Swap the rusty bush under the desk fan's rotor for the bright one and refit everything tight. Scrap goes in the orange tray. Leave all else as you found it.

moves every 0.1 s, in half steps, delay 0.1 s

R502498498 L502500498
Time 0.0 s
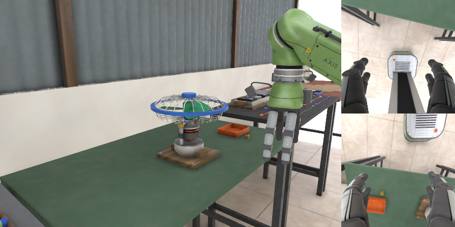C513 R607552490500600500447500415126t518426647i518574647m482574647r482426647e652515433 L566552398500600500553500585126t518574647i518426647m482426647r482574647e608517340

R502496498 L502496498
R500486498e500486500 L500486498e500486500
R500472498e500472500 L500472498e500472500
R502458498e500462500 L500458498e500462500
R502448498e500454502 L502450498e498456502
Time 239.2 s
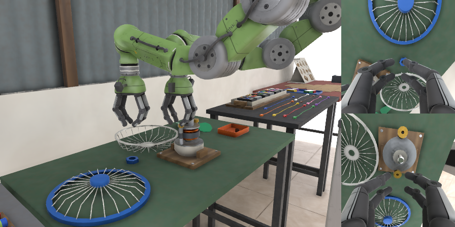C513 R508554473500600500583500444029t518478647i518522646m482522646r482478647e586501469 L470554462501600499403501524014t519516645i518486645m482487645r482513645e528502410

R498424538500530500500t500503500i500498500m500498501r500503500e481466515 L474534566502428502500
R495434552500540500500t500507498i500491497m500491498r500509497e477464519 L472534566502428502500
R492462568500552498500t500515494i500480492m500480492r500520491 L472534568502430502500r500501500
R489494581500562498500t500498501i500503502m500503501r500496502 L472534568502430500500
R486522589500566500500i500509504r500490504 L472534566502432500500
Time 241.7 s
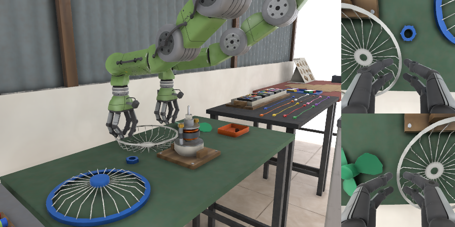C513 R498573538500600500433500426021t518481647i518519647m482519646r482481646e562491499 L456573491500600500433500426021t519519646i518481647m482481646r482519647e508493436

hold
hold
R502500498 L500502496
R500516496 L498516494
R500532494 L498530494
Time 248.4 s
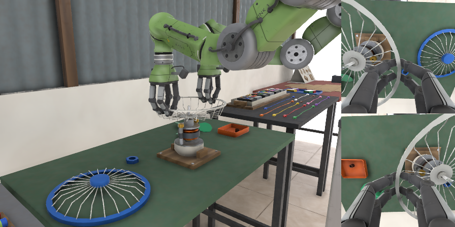C513 R539545507499600499433499426001t519495646i518511647m482507646r482495646e605502472 L497545461500600500433500426000t519507646i518495646m482488647r482504646e543496400

R502510500 L500510498
L500502498
hold
R504500498
hold
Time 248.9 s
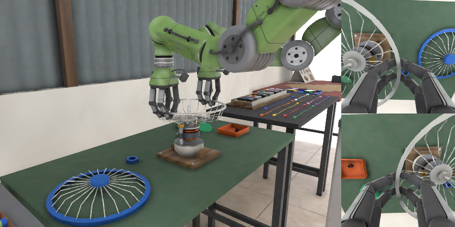C513 R539547507499600499433499426001t519495646i518511647m482507646r482495646e605503472 L497547461500600500433500426000t519507646i518495646m482488647r482504646e543497400

Rt500504498i500492497m500494497r500507497 Lt500495498i500506497m500509497r500495498
Rt500502499i500497499m500498499r500502499 L500500498t500498499i500502499m500503499r500498499
R502502498t500499500i500501500m500501500r500499500 Lt500501500i500499500m500499500r500501500
Rt500498500i500501500m500501500 Lt500501500i500499500m500499500
Rt500498500i500501500m500502500r500498500 Lt500502500i500498500m500498500r500502500
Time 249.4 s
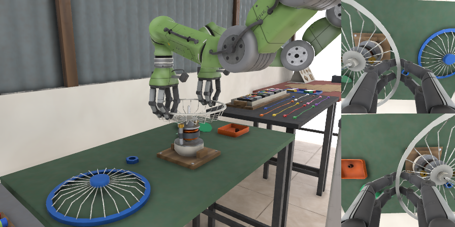C513 R539547507500600500433499426003t519494646i518513647m482508646r482494646e605503472 L497547461500600500433500425000t519508646i518493646m482487647r482505646e543497400

Rt500498500i500502500m500502500r500498500 Lt500503500i500498500m500498500r500503500
Rt500493500i500505500m500506500r500493500 Lt500506500i500494500m500495500r500508500
Rt500489500i500509499m500510500r500489500 Lt500509500i500490500m500491499r500512500
Ri500507499 Lt500508500i500491501m500494500r500511501
R500500500i500502500m500505501 L502500500i500493501m500498500
Ri500498500 Lm500502500
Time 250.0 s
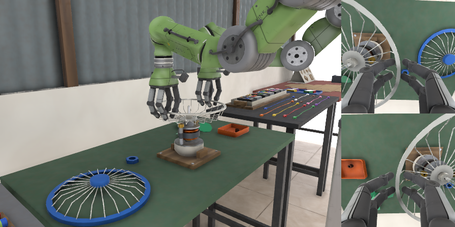C513 R539547507500600500433500426022t519483646i518521646m482517646r482484646e605503472 L497547460500600500433500425017t519517646i518484646m482479646r482516646e543497400

R500500500
hold
hold
R502478498 L502476498
R500458502t500497500i500503500m500503499r500496500 L498456500500502500500t500503500i500497500m500497500r500503500
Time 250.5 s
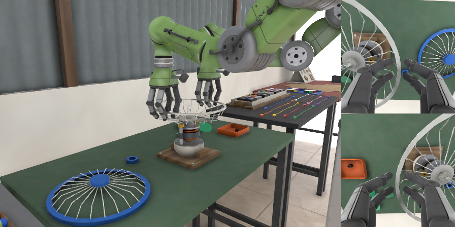C513 R539547507500600500433500426022t519481646i518519646m482519647r482482646e605503472 L497547461500600500433500425022t519519646i518481647m482481646r482519647e543497400

R497456518t500491500i500508500m500509499r500491500 L480454507500510500500t500509500i500491500m500492500r500509500
R494466538t500486500i500513500m500514500r500486500 L459466515500522500500t500511500i500488500m500489500r500512500
R486482565500500498500i500511500 L432480528500534500500i500491500
R478498589 L409494536500542502500
R478516595 L405512538500544502500
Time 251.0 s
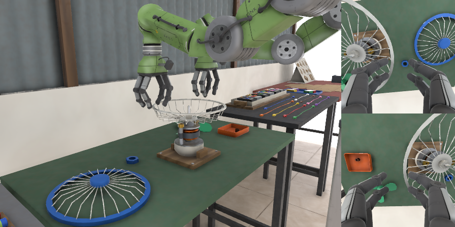C513 R536539518500600500433500426047t519468646i518531646m482531647r482469646e599498476 L486538465500600500420500440044t519530646i518470647m482470647r482530647e537492407

R480532589 L416530533500540502500
R485548581 L447560521502526502500
R487560575 L473588508502514502500
R487564571 L488604503502508502500
R485566571 L492606503502506502500
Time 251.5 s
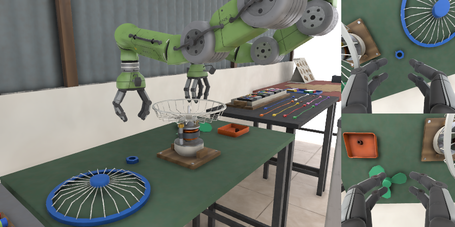C513 R531551541501600499433500425050t519467646i518533646m482533647r482467646e588499490 L469554472500600499407500462046t519531646i518469647m482469647r482531647e524493417

R483568573 L494604504502504502500
R483568575 L494598502502504502500
R483564571e466472554 L496570500
R486556559504500502500 L500538500
R494540534 L504518498
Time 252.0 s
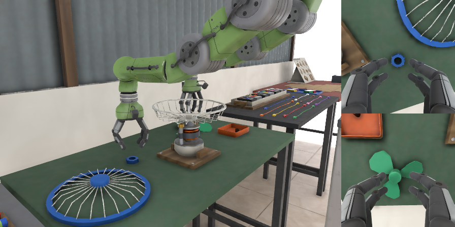C513 R526569561501600499433500425050t519467646i518533646m482533647r482467646e579495504 L467577473500600500406500466046t519531646i518469647m482469647r482531647e521500419

R499524508 L504508496
R502514496
R502506496
R500502498
hold
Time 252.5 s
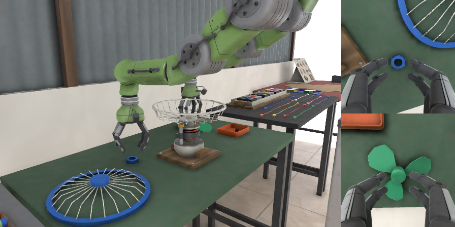C513 R526574564500600500433500425050t519467646i518533646m482533647r482467646e576493508 L467579472499600500406499466046t519531646i518469647m482469647r482531647e522500419

R500500498
hold
L502500498500496500500
L502506500500468500500
L500512500500442500500
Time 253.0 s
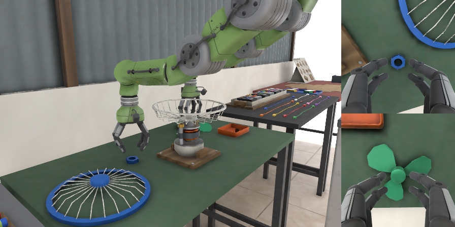C513 R526574564500600500433500425050t519467646i518533646m482533647r482467646e576493508 L467579472500600500407500462046t519531646i518469647m482469647r482531647e522500419

L500516500500434498500
L500522502502442500500
L500530500500464500500
L500534498t500498500i500503500m500503500r500497500e489494511
L502528498t500495500i500506500m500505500r500495500
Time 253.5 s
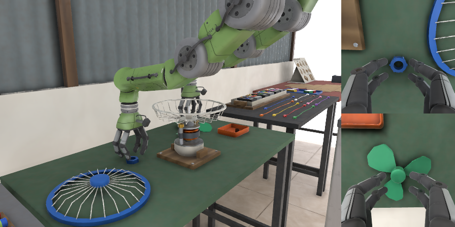C513 R526574564500600500433500425050t519467646i518533646m482533647r482467646e576493508 L467586473500600500435500424046t519531646i518469647m482469647r482531647e520502421

L502518498r500495500
L502508498t500495500i500506500m500505500r500495500
Lt500495500i500506500m500505500r500495500
Lt500495500i500506500m500505500r500495500
Lt500495500i500506500m500505500r500495500
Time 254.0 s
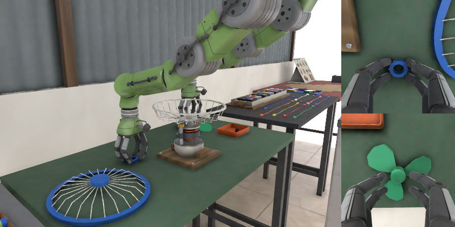C513 R526574564500600500433500425050t519467646i518533646m482533647r482467646e576493508 L467590473500600500434500425029t519523646i518478647m482477646r482524647e519501422

Lt500495500i500506500m500505500r500495500
Lt500501500i500501499m500505500r500495500
Lt500497499i500507498m500504499r500495499
Lt500491496i500515494m500512495r500488495
Lt500487496i500518494m500515494r500484494
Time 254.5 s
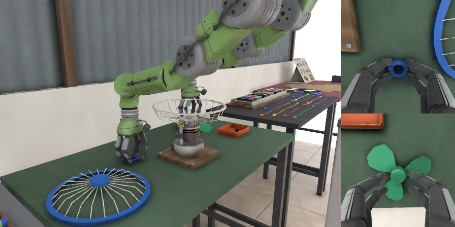C513 R526574564500600500433500425050t519467646i518533646m482533647r482467646e576493508 L467589473500600500434500425024t519521646i518481647m482481647r482520647e519501422

Li500516494
L500496498t500489496
L500478498i500516494
L502452498502498500500
L506424500502496500500
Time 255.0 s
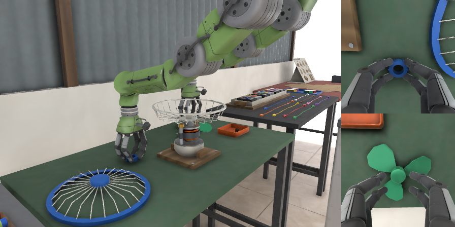C513 R526574564500600500433500425050t519467646i518533646m482533647r482467646e576493508 L467586473500600500434500425023t519520646i518481647m482481646r482520646e519501421

L510402499500494500500t499488496i500518493m500516494r500483493
L512390501498494500500t499487495i500520492m500518493r500481492
L512390501498494500500t500485495i500522491m500520492r500479492
L510392503500492498500
L514392503500490498500
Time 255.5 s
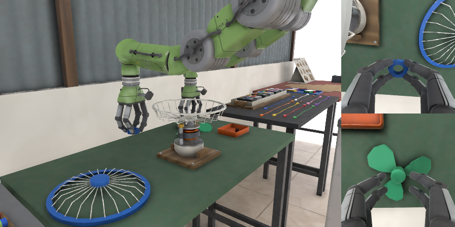C513 R526574564500600500433500425050t519467646i518533646m482533647r482467646e576493508 L469560473499600501439500421022t519519646i518481647m482481646r482519646e524498418

L530398506498478498500i500523491
L550412509498464498500
L573442513498448498500
L591470518498436498500
L597488520500428498500
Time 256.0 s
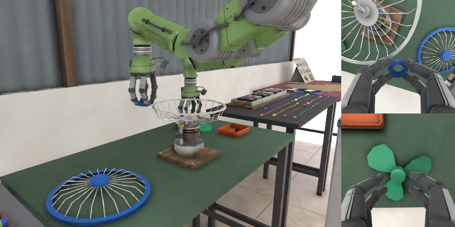C513 R526574564500600500433500425050t519467646i518533646m482533647r482467646e576493508 L482538476500600500467500405022t519519646i518481647m482481646r482519646e528492417

L599494520500426498500
L601498519500428498500
L599498520500428498500
L595500518500430498500e526506498
L587504516500436498500e522502497
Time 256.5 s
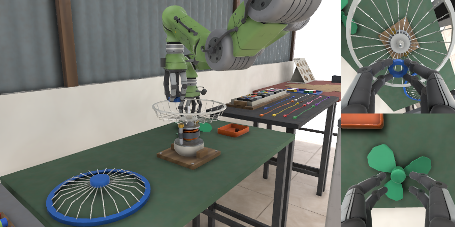C513 R526574564500600500433500425050t519467646i518533646m482533647r482467646e576493508 L508537482500600501534501406022t519519646i518481647m482481646r482519646e538498415

L555524510500460498500e514514497
L522544501500484498500
L504542498t499488495i500519492m500517493r500483493
L498526500t499490496i500516494m500514495r500486495
L498514498
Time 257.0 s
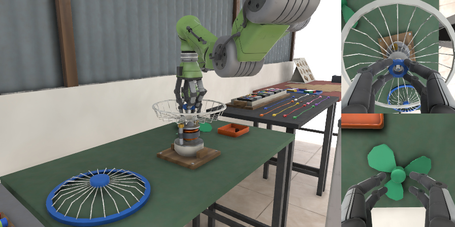C513 R526574564500600500433500425050t519467646i518533646m482533647r482467646e576493508 L518545484500600500556500417022t519519646i518481647m482481646r482519646e542501413

L500508496
hold
hold
hold
hold
hold
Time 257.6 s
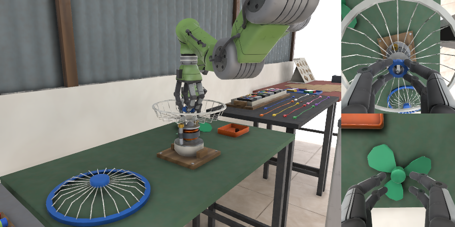C513 R526574564500600500433500425050t519467646i518533646m482533647r482467646e576493508 L518546484500600500556500417023t518520646i518481647m482481646r482519646e542503413

hold
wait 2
L500510496
L500518496
L500518498
L500514498
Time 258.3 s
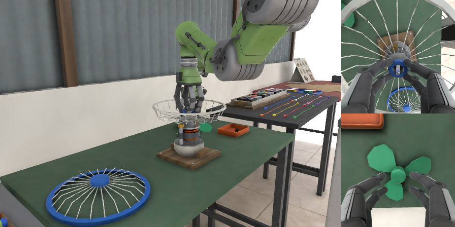C513 R526574564500600500433500425050t519467646i518533646m482533647r482467646e576493508 L518549484500600500556500417023t518520646i518481647m482481646r482519646e542503412

L500508498
hold
Lt500489496i500517494r500484495
Li500516494r500485495
hold
L500502498
L500504498500508500500
L500504498500546500500r500484494
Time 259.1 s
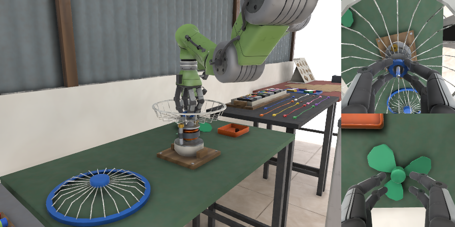C513 R526574564500600500433500425050t519467646i518533646m482533647r482467646e576493508 L518551484500600500556500417022t519520646i518481647m482481646r482520646e542504412

L500504498500588500500t500487495i500519493m500517494r500482493
L500504498500608500500t500486495i500521492m500519493r500480492
L500504498500612500500t500485494i500522491m500520492r500479491
L500504496500612500500
L500502496500612500500m500519492
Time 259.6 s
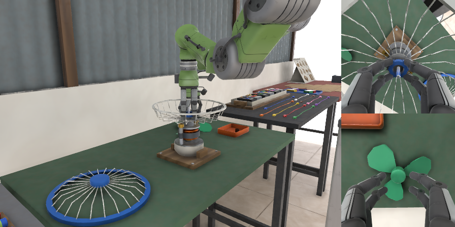C513 R526574564500600500433500425050t519467646i518533646m482533647r482467646e576493508 L518551484501600500485500401022t519519646i518481647m482482646r482519646e542502412

L500502498500612500500
L500502498500614502500
L500502498500612502500e500482498
Re498496504 L498502498500612500500
L498502498500612500500
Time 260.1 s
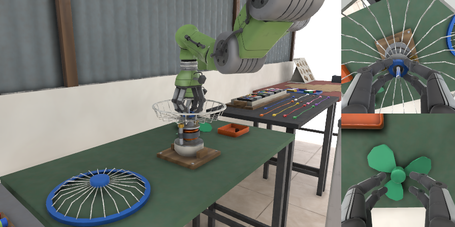C513 R526574564500600500433500425050t519467646i518533646m482533647r482467646e576493509 L518551484500600499407500463022t519519646i518481647m482482646r482519646e542499412

L498500498502612502500
L500500498502612502500
Re498500502 L500500498500612500500e500480500
L498500498500612500500
L498500498500610502500
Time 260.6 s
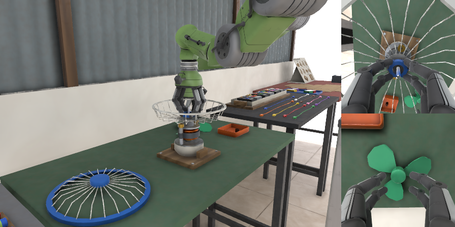C513 R526574564500600500433500425050t519467646i518533646m482533647r482467646e576493509 L518551484500600500422500562022t519519646i518481647m482481646r482519646e542494411

L498500498502610502500
L498500498502612500500
L498498498502612500500
L498498498500610502500
L498498498500610502500
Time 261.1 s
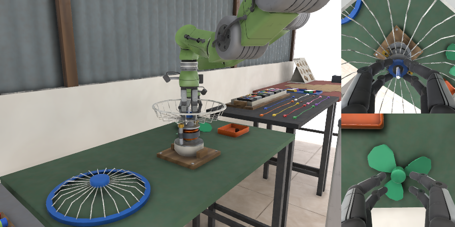C513 R526574564500600500433500425050t519467646i518533646m482533647r482467646e576493508 L518551484500600500514500599022t519519646i518481647m482481646r482519646e543491410

L498498498502612500500
L498498498502612500500
L498498498502612500500
L500498498500612500500
L500496498500604500500t499489496i501517494m501515494r501484494
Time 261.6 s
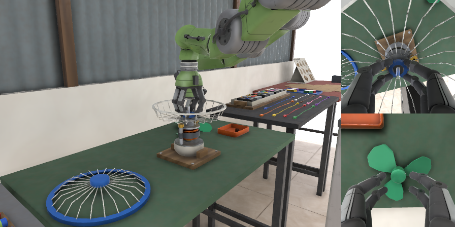C513 R526574564500600500433500425050t519467646i518533646m482533647r482467646e576493508 L518552484500600501592500538022t519519646i518481647m482482646r482519646e543487410

L500496498500566500500t500496499i500506499m500505499r500495499
Lt500501500i500499500m500499500r500501500
Lt500501500i500499500r500501500
L500498498t500501500i500498500m500498500r500501500
Lt500502500i500498500m500498500r500502500
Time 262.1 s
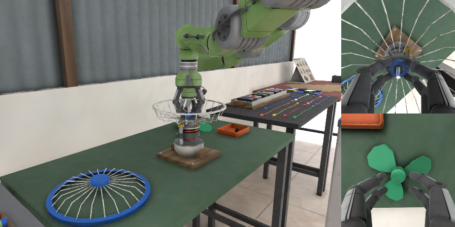C513 R526574564500600500433500425050t519467646i518533646m482533647r482467646e576493508 L518551484500600500599500489027t519521646i518479647m482479646r482522647e543486410

Lt500506500i500493500m500494500r500505500
Lt500509500i500491500m500492500r500509500
Lt499506500i500493499m500493500r500507500
Lr500504500
Lm500498500
hold
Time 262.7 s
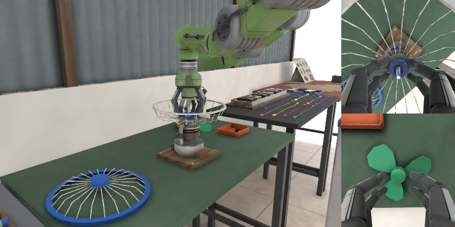C513 R526574564500600500433500425050t519467646i518533646m482533647r482467646e576493508 L518551484500600500599500490043t518529646i518470646m482471646r482530647e542486410

hold
L500498498500456500500
L500498498500412500500
L500500498500394500500
L502500498500392500500
L502498498500392500500
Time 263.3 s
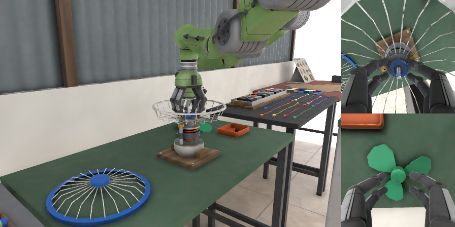C513 R526574564500600500433500425050t519467646i518533646m482533647r482467646e576493508 L518551484500600500587500550044t518529646i518470646m482471646r482530647e542488410

L502498498500392500500
L502500498500394500500
L500500498500394500500
L500498498500392500500
L500500498500392500500
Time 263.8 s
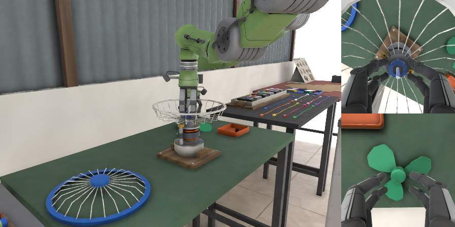C513 R526574564500600500433500425050t519467646i518533646m482533647r482467646e576493508 L518551484500600500505500600044t518529646i518470646m482471646r482530647e542492410

L500500498500392500500
L502500496500392500500
L502498498500394500500
L500498498500394500500
L500498498500394500500
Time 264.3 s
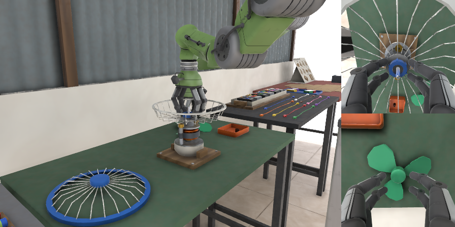C513 R526574564500600500433500425050t519467646i518533646m482533647r482467646e576493508 L518551484500600500418500557044t518529646i518470646m482471646r482530647e542496411

L500498498500392500500
L500500498500392498500
L500500498500392500500
L500500498500392500500
L502498498500394500500
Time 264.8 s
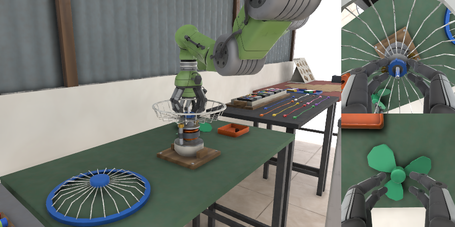C513 R526574564500600500433500425050t519467646i518533646m482533647r482467646e576493508 L518551484500600499408500461044t518529646i518470646m482471646r482530647e542500412

L502498496500394498500
L500498498500392500500
L500500498500392500500
L500500498500392500500t500497500i500502500m500502500r500497500
L500500498500392500500t500495500i500504500m500505500r500495500
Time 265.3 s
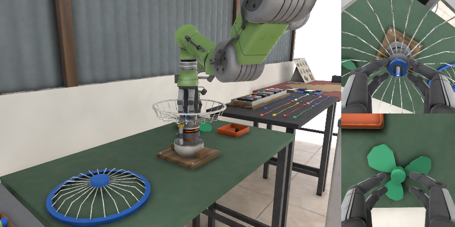C513 R526574564500600500433500425050t519467646i518533646m482533647r482467646e576493508 L518551484500600500484500401044t518529646i518470646m482471646r482530647e542504412

L500498498500400500500i500504500r500495500
L500498498502438500500t500495500i500504500m500505500r500495500
Lt500495500i500504500m500505500r500495500e498492500
L502498496500498500500t500495500i500504500m500504500r500495500
L502498496t500495500i500504500m500504500r500495500
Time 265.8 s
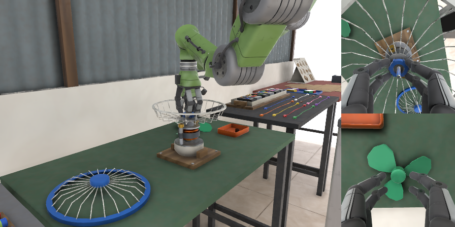C513 R526574564500600500433500425050t519467646i518533646m482533647r482467646e576493508 L518551484500600500541500409029t518521647i518476646m482478646r482522647e542506412

Lt500501500i500504500m500504500r500495500
Li500504500m500505500r500495500
Li500501500m500499500r500500499
Lt500493498i500507498m500508497r500491497
L500500498t500487496i500515495m500516494r500483493
L500500498500506500500t500483494i500521491m500522491r500476490
L500498498500544500500i500520492
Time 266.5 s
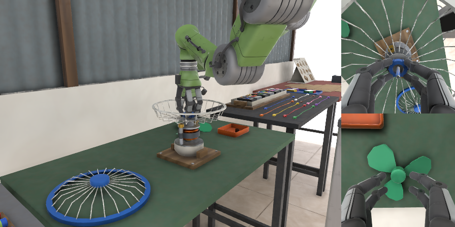C513 R526574564500600500433500425050t519467646i518533646m482533647r482467646e576493508 L518551484500600500540500408023t518519646i518480646m482481646r482519647e542506412

L500498498500584500500t500486495
L500498498500604500500r500478491
L500498498502608500500
L502498498502606500500
L502498498500606500500
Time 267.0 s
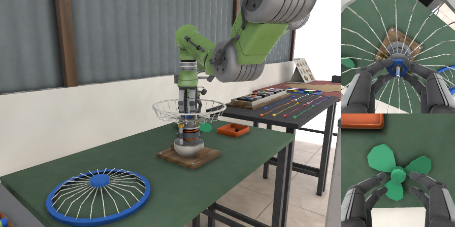C513 R526574564500600500433500425050t519467646i518533646m482533647r482467646e576493508 L518551484501600500469500405021t518518646i518481646m482482646r482519646e542504412

L500500498500608500500
L500500498500608500500
L500498496500608502500
L500498496502608502500
L500500496502606500500
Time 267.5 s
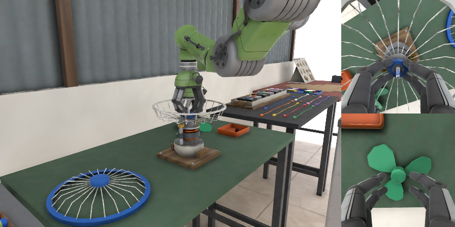C513 R526574564500600500433500425050t519467646i518533646m482533647r482467646e576493508 L518552484500600499401500484021t518518646i518481646m482481646r482519646e542500412

L500498496500606500500
L500498496500608502500
L500500496500608500500
L500498496500606500500
L498498496502606500500
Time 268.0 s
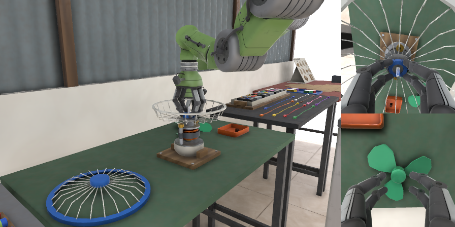C513 R526574564500600500433500425050t519467646i518533646m482533647r482467646e576493508 L518552484500600499426500568021t518518646i518481646m482481646r482519646e542498411

L498500496502606500500
L498498498500608502500
L498498498500608502500
L498498498500608500500
L498498498502606500500
